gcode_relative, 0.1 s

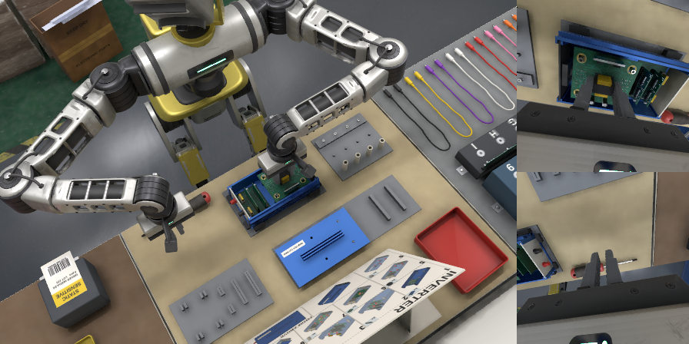R 368 -250 120, 0 0 -100, 5 -100 0, 11. L 346 50 68, 0 0 -100, 5 -100 0, 31. Base. Camera 835 -209 1155, -43 17 -89, 48 87 -7

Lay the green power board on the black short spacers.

T2 G91 G1 X-0.1 Y-0.1 Z-6.6 A0.0 B0.0 C0.0 S0.9
